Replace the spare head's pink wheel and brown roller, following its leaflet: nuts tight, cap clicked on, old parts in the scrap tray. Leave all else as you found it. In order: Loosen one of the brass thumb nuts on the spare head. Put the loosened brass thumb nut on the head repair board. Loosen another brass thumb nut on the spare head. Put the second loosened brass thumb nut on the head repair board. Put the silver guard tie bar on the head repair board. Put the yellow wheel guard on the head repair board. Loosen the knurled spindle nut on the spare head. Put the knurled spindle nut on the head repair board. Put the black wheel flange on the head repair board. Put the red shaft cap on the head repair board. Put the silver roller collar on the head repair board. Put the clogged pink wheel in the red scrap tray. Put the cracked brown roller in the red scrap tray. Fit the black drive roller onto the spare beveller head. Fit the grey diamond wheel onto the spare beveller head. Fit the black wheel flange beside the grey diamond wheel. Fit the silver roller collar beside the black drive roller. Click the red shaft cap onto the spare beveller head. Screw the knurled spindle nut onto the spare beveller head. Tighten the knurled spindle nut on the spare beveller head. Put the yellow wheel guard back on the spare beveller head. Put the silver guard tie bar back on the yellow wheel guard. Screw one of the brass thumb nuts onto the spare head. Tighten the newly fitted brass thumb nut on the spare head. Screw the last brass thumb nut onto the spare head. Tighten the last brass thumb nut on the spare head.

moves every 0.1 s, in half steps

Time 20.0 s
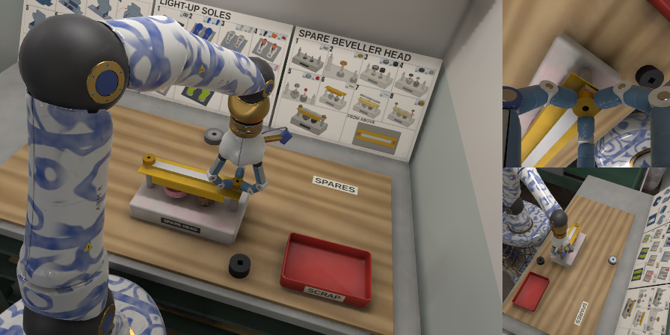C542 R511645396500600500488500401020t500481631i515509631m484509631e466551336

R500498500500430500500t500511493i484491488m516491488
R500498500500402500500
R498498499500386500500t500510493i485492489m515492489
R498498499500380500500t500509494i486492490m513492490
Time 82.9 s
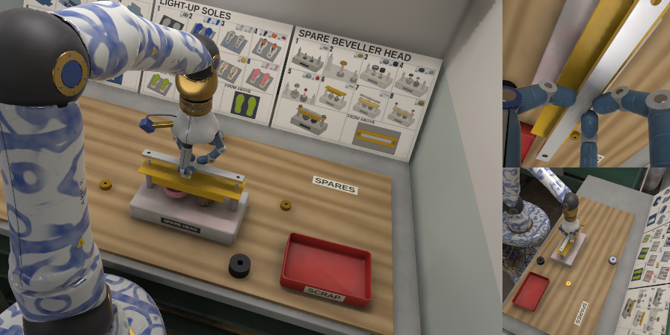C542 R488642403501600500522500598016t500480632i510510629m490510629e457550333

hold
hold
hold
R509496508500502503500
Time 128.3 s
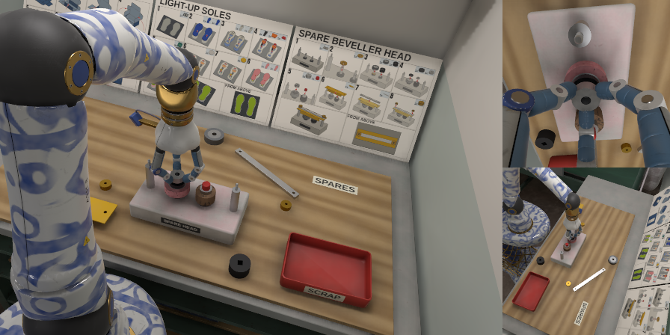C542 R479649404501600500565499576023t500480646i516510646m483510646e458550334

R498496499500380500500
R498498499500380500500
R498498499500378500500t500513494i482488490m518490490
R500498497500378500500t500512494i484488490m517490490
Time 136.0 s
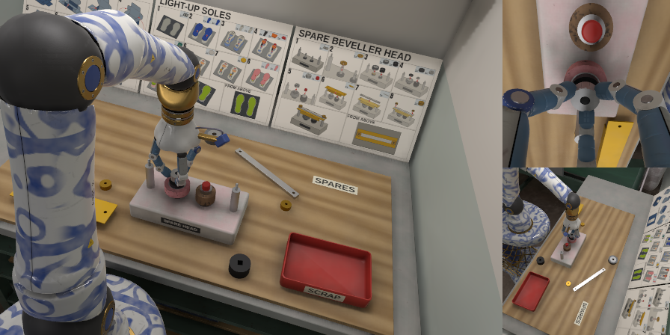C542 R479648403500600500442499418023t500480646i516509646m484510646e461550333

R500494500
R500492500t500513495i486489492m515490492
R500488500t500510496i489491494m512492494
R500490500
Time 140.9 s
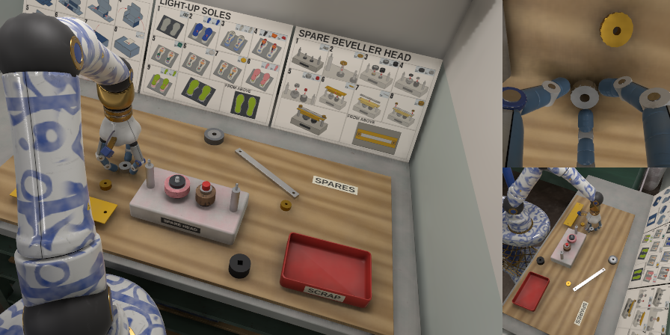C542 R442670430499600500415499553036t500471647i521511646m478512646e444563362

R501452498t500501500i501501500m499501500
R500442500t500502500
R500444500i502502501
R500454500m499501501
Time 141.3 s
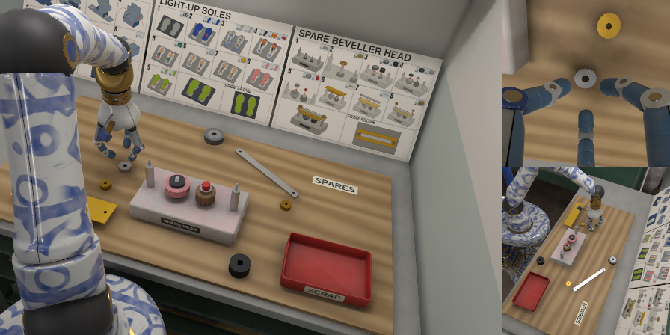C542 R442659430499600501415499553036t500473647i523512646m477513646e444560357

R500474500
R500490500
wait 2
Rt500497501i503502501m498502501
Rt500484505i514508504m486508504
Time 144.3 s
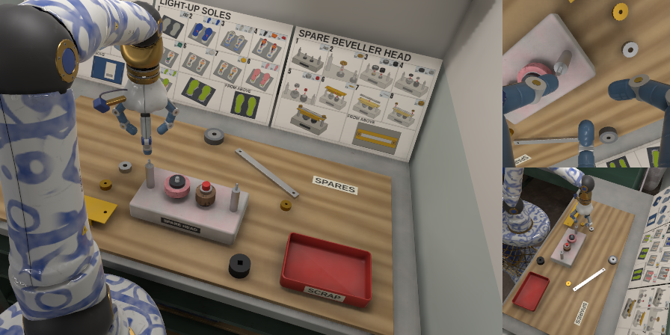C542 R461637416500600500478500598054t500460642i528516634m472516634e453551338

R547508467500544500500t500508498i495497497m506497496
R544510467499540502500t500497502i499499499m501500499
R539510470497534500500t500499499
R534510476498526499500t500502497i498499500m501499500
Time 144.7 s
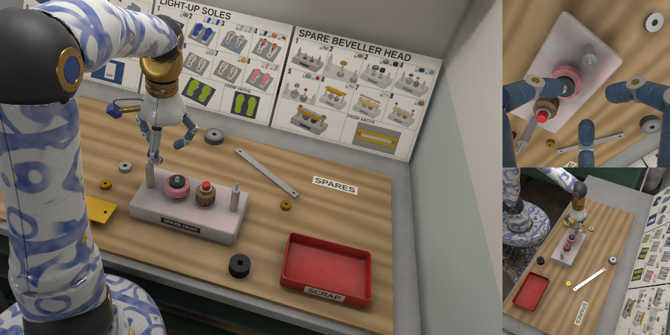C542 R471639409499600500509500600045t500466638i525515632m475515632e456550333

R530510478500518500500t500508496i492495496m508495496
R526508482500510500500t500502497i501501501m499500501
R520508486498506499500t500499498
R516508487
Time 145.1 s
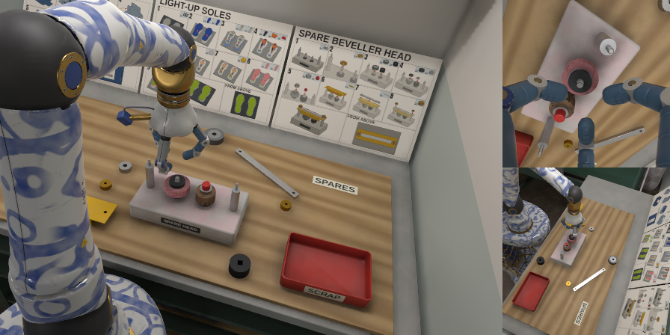C542 R477641405500600500521500598041t500470633i524514632m476514632e457549332

R513504490500502500500
R507502495m499501500
Ri501500500
hold
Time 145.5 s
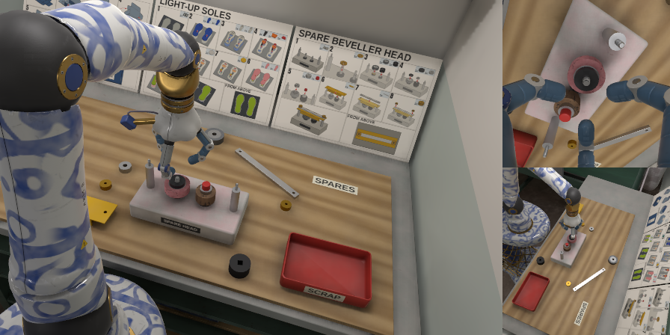C542 R479642404500600500522500597046t500469633i526516633m473515633e457549331

hold
R500512500
R500528500501500498500
R502542501
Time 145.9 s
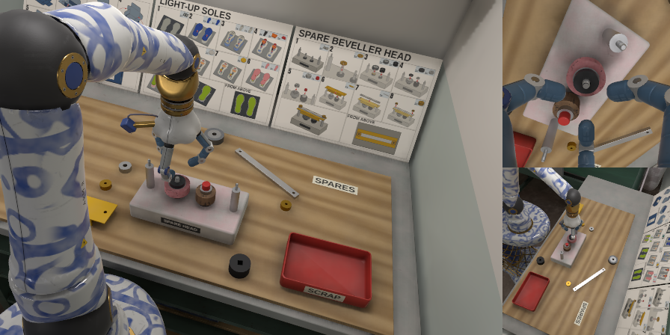C542 R479643404500600500522500597046t500469633i527515633m473516633e457549332

R503548500
R501542498
R500534500
R500524500
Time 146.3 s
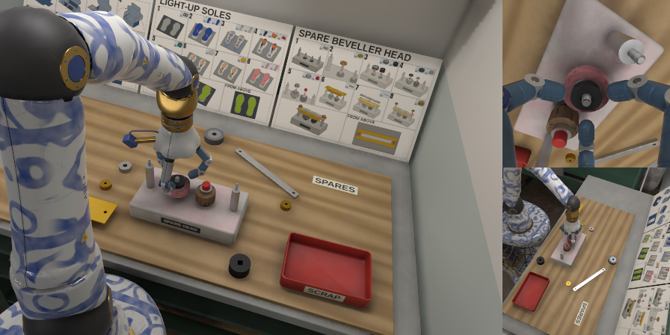C542 R479653404500600500522500597046t500469633i527515633m473516633e456550336

R500520500
hold
hold
hold
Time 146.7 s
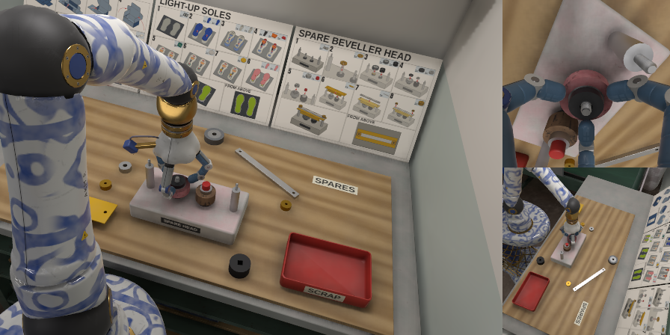C542 R479656404500600500522500597046t500469633i527515633m473516633e456551338

Rt500504500i495497500m504497500
R500500500
Rt500503500m504497500
Rt500505500i495497500m505498500
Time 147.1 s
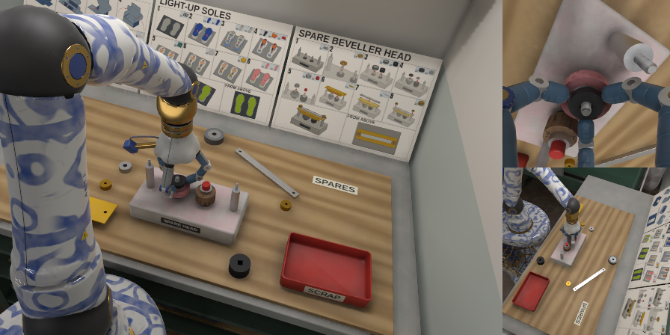C542 R479656404500600500522500597037t500473633i522513633m477513633e456551338

Rt500505500i495497500m505498500
Rm505498500
Rt500499499i499500499m501499499
Rt500501498i495497497m504497497
Rt500505496i491495494m508495494
Rt500508496i489494493m511494493
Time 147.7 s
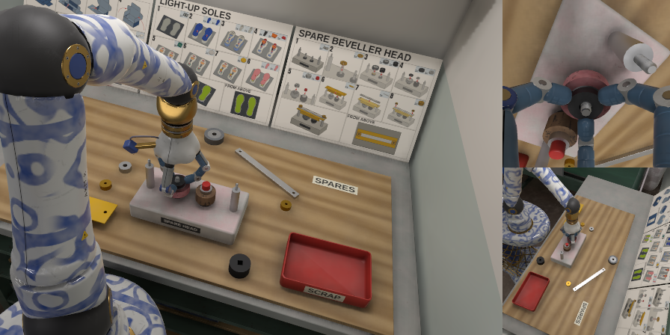C542 R479656404500600500522500597030t500476632i519510632m480511632e456551338

Rt500507497
hold
hold
R500486500
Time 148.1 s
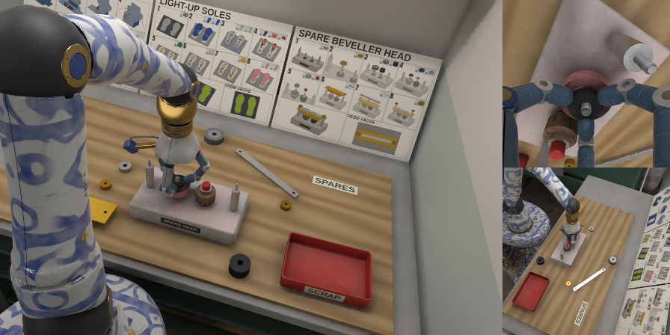C542 R479656404500600500522500597029t500477632i519510632m481511632e456551338

R500472500
R500466503
R497470510
R491480529
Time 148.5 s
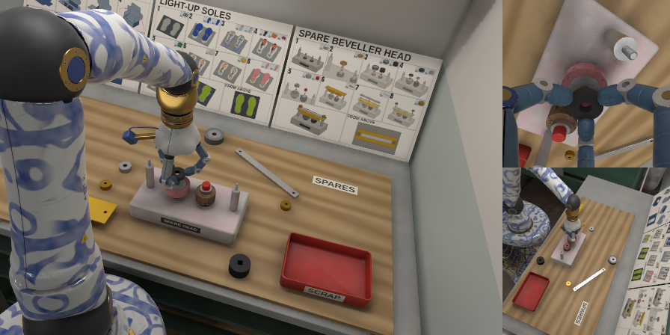C542 R479650405500600500522500597029t500477632i519510632m481511632e456550335

R484490549e479512540
R478502571
R472512587
R470524593
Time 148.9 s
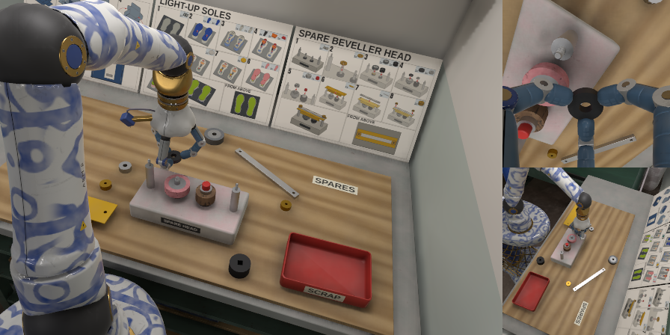C542 R474650418500600499522500597029t500477632i519510632m481511632e451554347

R469532597
R469544595
R471554589
R477562573
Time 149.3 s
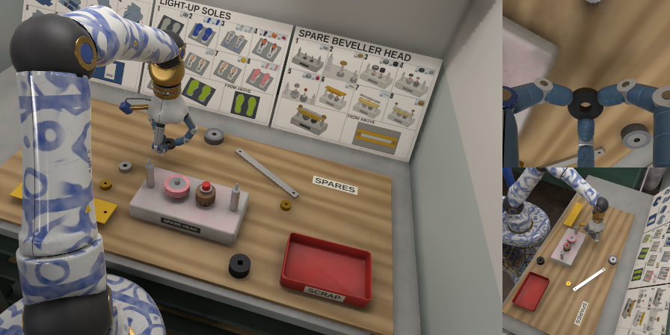C542 R467659438500600499522501597029t500477632i519510632m481511632e447565366

R483566557
R490562536
R496554517
R499540504503500500500
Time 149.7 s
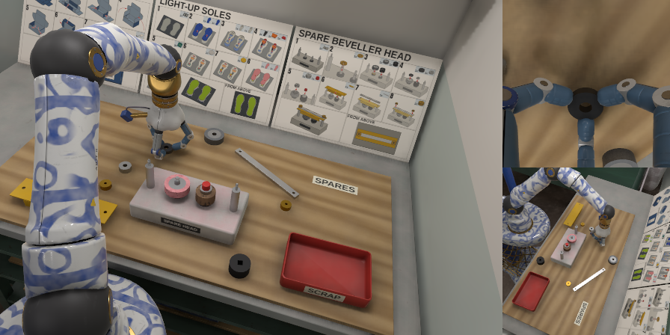C542 R465672446500600499522501598029t500477632i519510632m481511632e446574375

R500526500
R500514500
hold
hold
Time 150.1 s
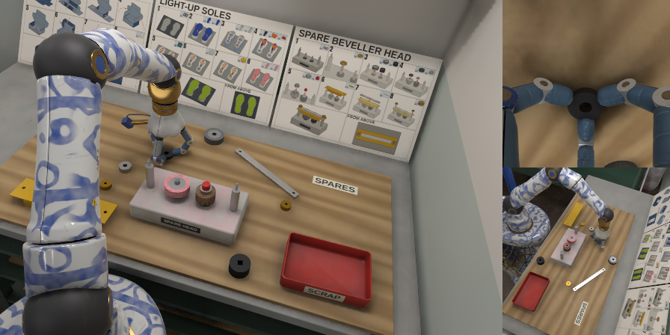C542 R465676446500600500522500598029t500477632i519510632m481511632e446576376

hold
Rt500503498i495497497m505497497
Rt500499500i499500500m501500500
Ri501500500m499500500
Rt500499500i501501500m499501500
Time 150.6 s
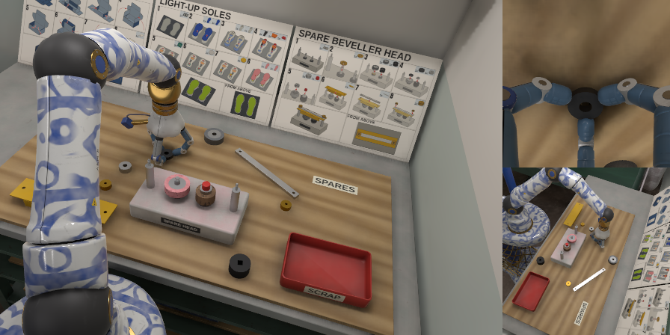C542 R465676446500600500522500598031t500475632i520511633m480511632e446575376

Rt500498500i502501500m498501500
Rt500497500i502501500m498501500
Rt500495500i506504500m495503500
Rt500497501i505503500
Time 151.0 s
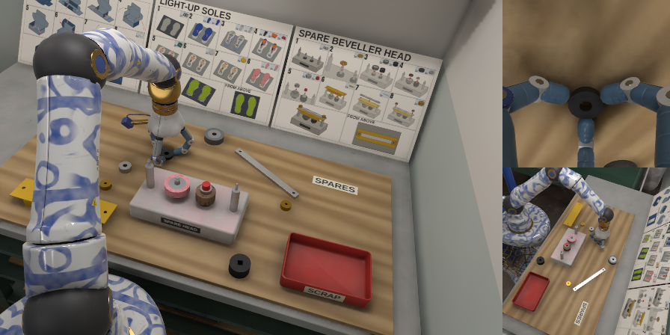C542 R465676446500600500522500598037t500472632i522512633m477513632e446575376

hold
Ri501501500
R500492500t500502500i495498500m504498500
R500478500t500507500i495498500
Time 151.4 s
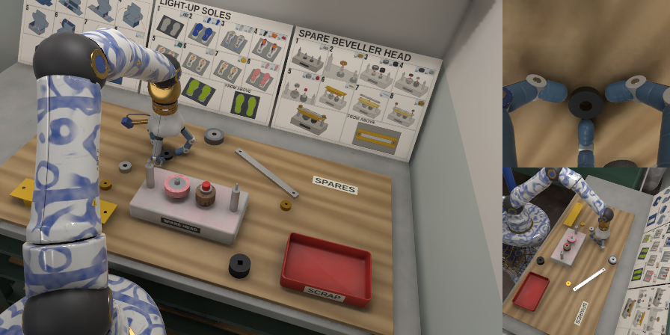C542 R465675446500600500522500598042t500471633i525514633m475514632e446575376

R505464491t500506500
R514454478i497498500m504498500
R525448461t500499499i498498499m502499499
R535444443t500502498i494496497m505497497e509454450
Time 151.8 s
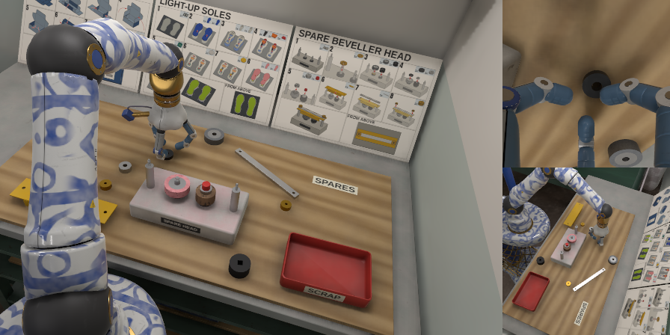C542 R466668444500600501522499598032t500476633i521512633m479512632e448569370

R544442430t500499500i499500500m501500500e513450440
R548442423t500502499i496498498m504498499e518450433
R552446418t500501501i502501502m499501502
R555448415t500502500i498499500m502499500
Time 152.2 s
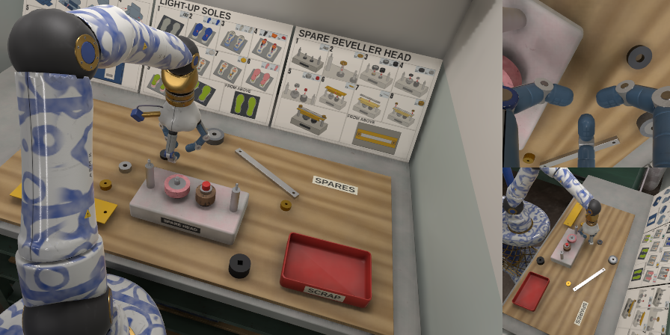C542 R476656429500600501522499598026t500477631i517510631m482510631e451559356

R555452415t500500501i502501501m498501501
R555454415i502501501
R549460421497500500500m498501501
R543468432
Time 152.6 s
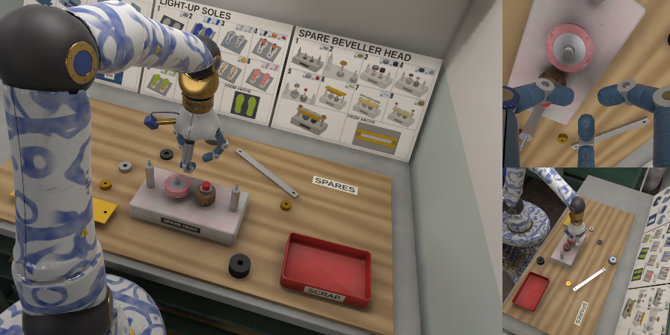C542 R489645409500600501522499598028t500478632i519511632m481511632e457551340

R535478443
R528488458
R518494476
hold
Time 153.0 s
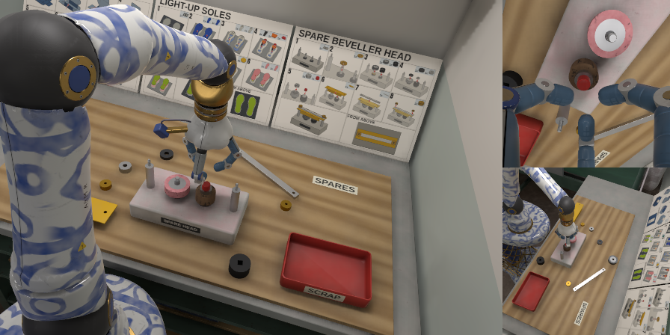C542 R495642400500600501522499598029t500478632i519511633m480511632e459549333

hold
R500500500
hold
R500506500
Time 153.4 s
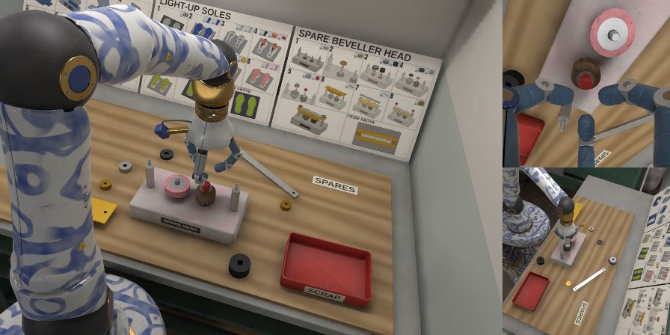C542 R495642400500600500522500598029t500478632i519511633m480511632e459549333

R500516500
R500526500
R500534497
R501536498
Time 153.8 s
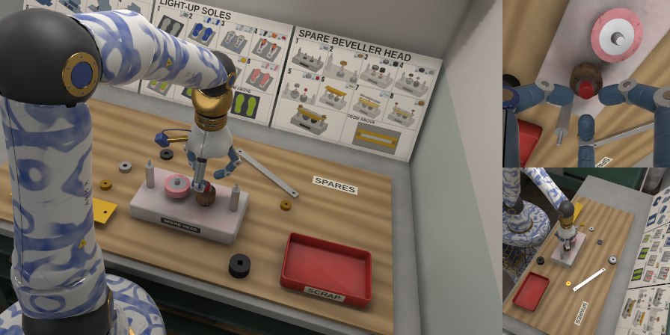C542 R495648400500600500522500598029t500477632i519511633m480511632e459550335

R501528498
R500522500
R498518499
R500512500
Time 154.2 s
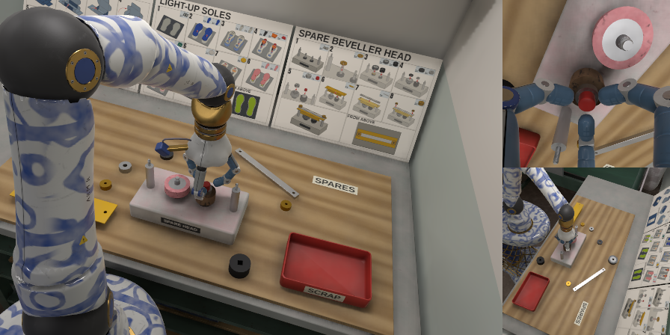C542 R495652400500600500522500598029t500477632i519511633m480511632e459551338

hold
hold
Rt500503500i497499500m502499500
Rt500505500i495497500m504497500
Rt500505500
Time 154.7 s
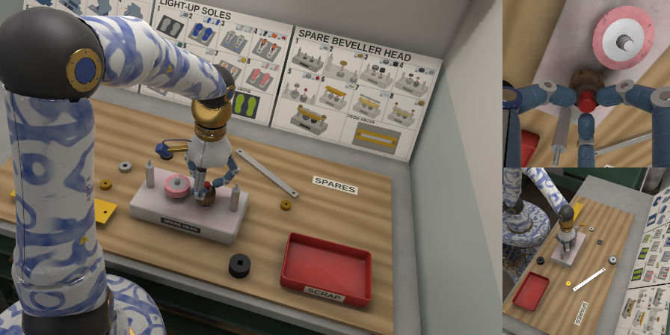C542 R495653400500600500522500598023t500481632i516510633m483510633e459551338

Rt500504500i495497500m504497500
Rt500503500i495497500m504498500
Rt500503500i495497500m504498500
R500500500t500504500i500500499m505498500
Rt500503498i494496496m505497497
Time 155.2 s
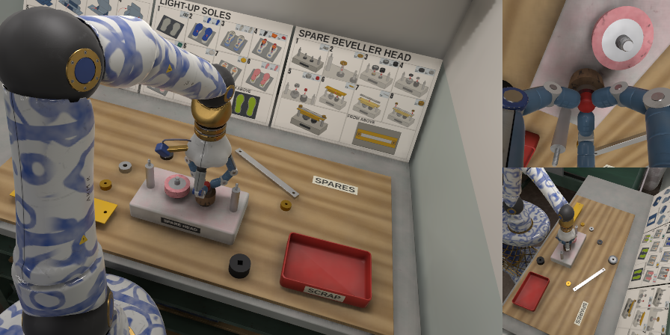C542 R495653400500600500522500598015t500485633i513507634m486508633e459551338

Rt500510492i483490486m515491487
Rt500515488i477487479m521488480
Ri478488481m520489482
Rt500514490
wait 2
R500496500
R500492500
R500488500t500515489i477487480m521489481
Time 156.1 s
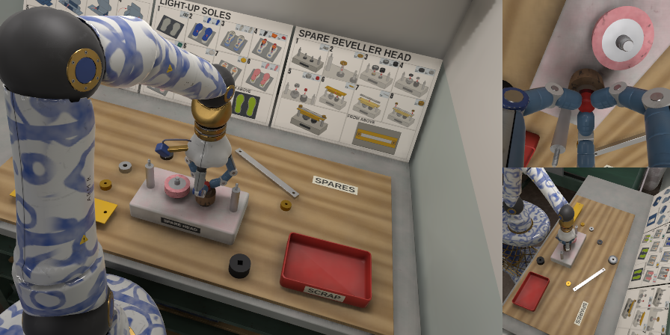C542 R495653400500600500522500598012t500486632i512507633m487507632e459551338

R500486500t500517487i475486476m523488478
R500492500t500514489i479488481m520490482
R500492500
R500484500
